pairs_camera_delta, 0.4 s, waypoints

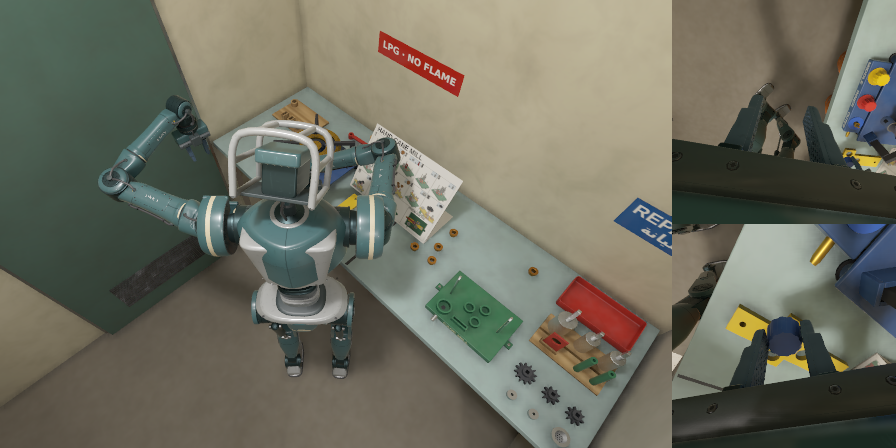R -82 -91 1536, 16 54 83, -4 -83 55, 34. L -488 -251 1368, 2 55 83, 79 -52 33, 43. Base. Camera 2153, -2 -56 -83

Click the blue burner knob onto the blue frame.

R: position x=-67 y=-72 z=+28 rotation rx=-0.5 ry=-13.3 rz=-19.9 grip=-34 | L: position x=-1 y=+0 z=+0 | base forward=+0 left=+0 turn_left=+0.0
